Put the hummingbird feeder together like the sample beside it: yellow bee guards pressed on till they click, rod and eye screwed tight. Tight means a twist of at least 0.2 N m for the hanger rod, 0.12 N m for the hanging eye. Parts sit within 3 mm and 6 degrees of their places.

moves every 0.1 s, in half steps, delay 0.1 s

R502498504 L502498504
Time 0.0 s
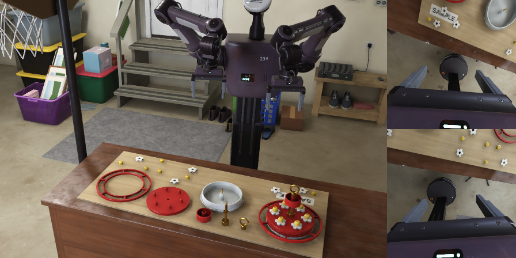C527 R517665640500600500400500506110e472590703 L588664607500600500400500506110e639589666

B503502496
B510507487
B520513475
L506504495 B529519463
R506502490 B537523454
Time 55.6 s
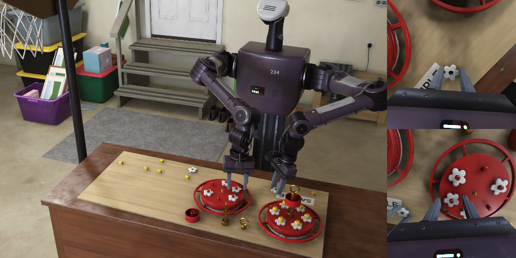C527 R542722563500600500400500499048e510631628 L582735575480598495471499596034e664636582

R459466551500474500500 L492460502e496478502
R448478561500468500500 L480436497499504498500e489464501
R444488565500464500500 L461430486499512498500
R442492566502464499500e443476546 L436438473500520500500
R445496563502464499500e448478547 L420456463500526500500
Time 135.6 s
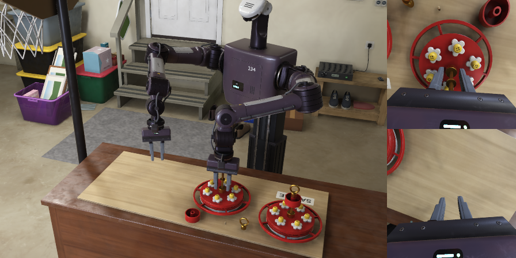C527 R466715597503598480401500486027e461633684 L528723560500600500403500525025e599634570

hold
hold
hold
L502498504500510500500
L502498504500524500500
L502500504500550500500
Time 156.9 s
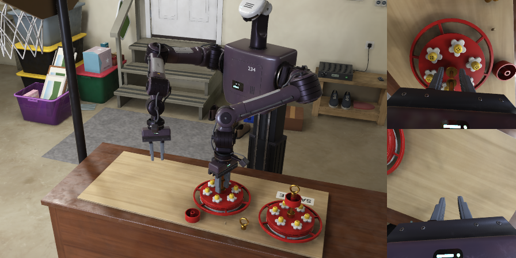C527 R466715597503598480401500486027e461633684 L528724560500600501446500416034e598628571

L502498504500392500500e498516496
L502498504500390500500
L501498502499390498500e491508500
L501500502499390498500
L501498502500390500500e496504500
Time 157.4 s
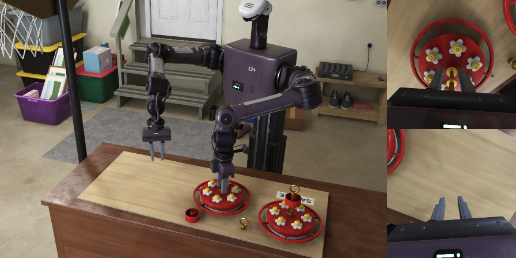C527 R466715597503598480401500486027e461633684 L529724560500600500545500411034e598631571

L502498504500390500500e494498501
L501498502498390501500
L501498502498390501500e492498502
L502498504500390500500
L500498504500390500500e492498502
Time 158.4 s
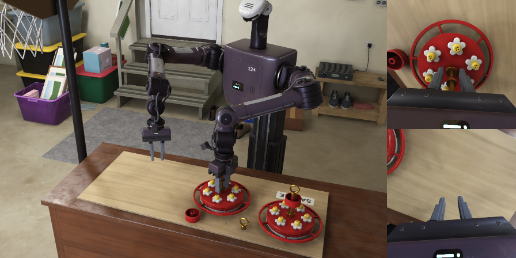C527 R466715597503598480401500486027e461633684 L528724560500600500555500584034e599632570

L502498504500390500500e492498502
L502498504500390500500e492498502
L501498502500390500500
L501500502500390500500e489504501
L503500501500390500500
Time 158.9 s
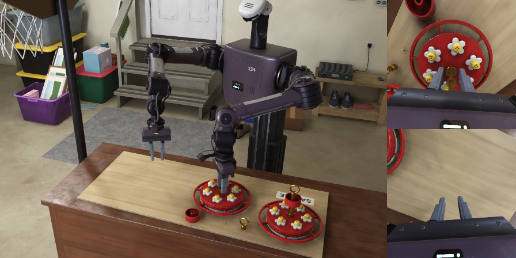C527 R466715597503598480401500486027e461633684 L528724560500600500455500589034e598631571

L501496502500390500500e495512498
L502500504500406500500
L502506504500436500500
L502506504500464500500
L502506504500486500500
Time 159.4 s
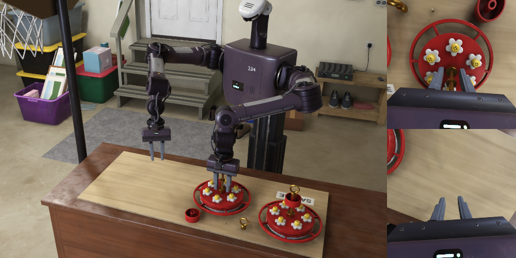C527 R466715597503598480401500486027e461633684 L528724560500600500404500528034e599634570

hold
hold
L502506504500502500465
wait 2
L504506503
hold
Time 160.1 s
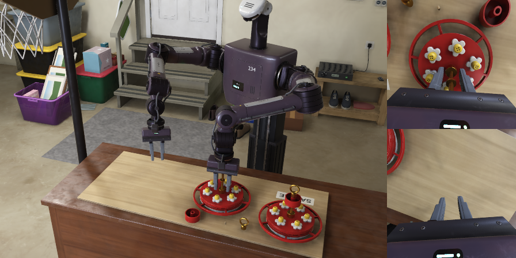C527 R466715597503598480401500486027e461633684 L528724560499600500403500525028e599635570

hold
hold
hold
L502506504500510500500
L502506504500526500500
L502506504500550500500e488490504
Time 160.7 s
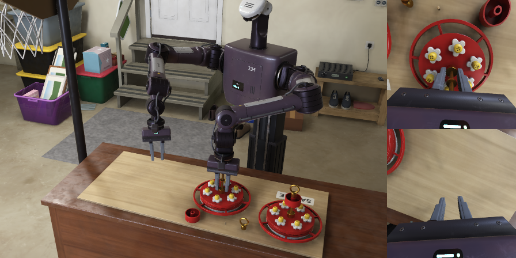C527 R466715597503598480401500486027e461633684 L529724560500600500405500530025e599634570

L502506504500578500500
L502506504500598500500
L502506504500602500500
L502506504500604500500e483484507
L502506504500604500500
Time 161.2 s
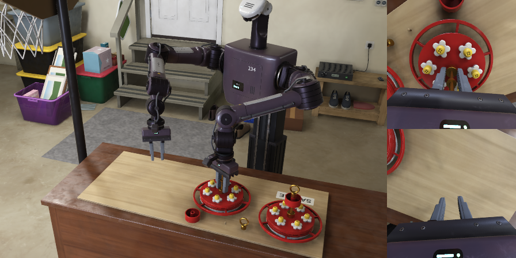C527 R466715597503598480401500486027e461633684 L529724560500600500453500588025e598630571

L502506504500602500500
L502506504500602500500e484480508
L502506504500604500500
L502506504499604498500e488500502
L502506504499580498500
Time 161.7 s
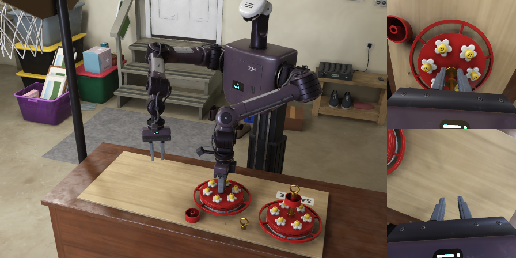C527 R466715597503598480401500486027e461633684 L528724560500600500545500589025e597625572

L503506501502542499500
hold
L503506501
hold
L503506501500502500510
L503506501500502500509
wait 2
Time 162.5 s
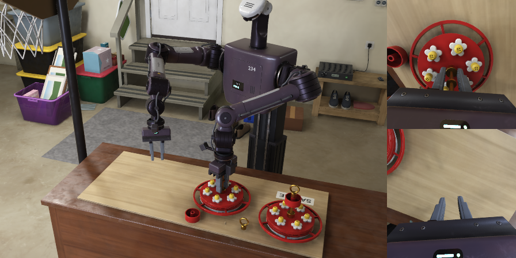C527 R466715597503598480401500486027e461633684 L528724560500600500566500575025e596625572

hold
hold
L503484501
L503444501
L501410502500502500500
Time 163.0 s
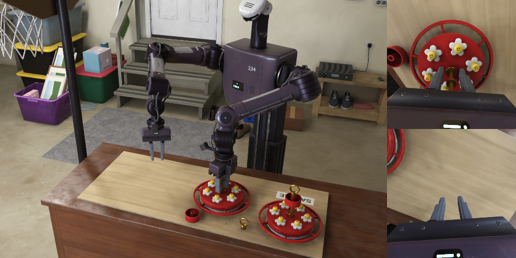C527 R466715596503598480401500486027e461633684 L528721560500600500567500574034e598623573

L503400505
L500404504500498500500e499456519
L492408497501494502500e489450526
L475424479504480503500e471460526
L452448455506458508500e450490517
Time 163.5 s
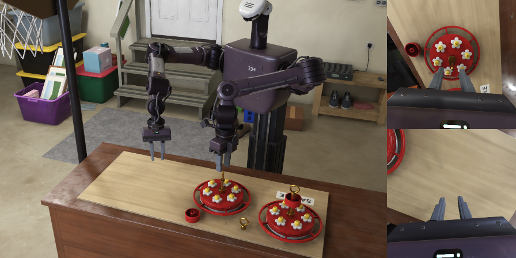C527 R466715597503598479401500486027e461633684 L527696559499600500564501577034e598610578

L432474439506442512500e436518507
L424494429507436514500e428536504
L427514430506436515500
L436540439501442515500
L450566452498454514500
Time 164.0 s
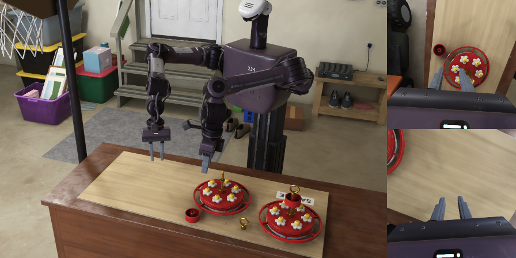C527 R466715596503598480401500486027e461633684 L508693541486599503514499599034e582619579

L467588468498468510500
L482600482498480505500
L492604493499490503500
L499592498
L503570501
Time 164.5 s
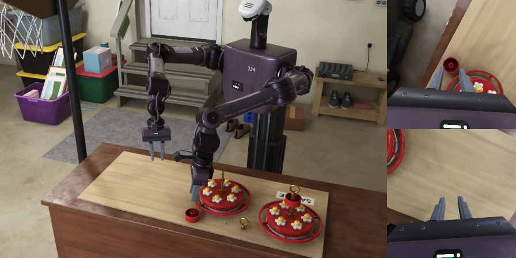C527 R466715597503598480401500486027e461633684 L501718533480598499492499600034e576636577

L503542505498500501500
L503518505
hold
hold
hold
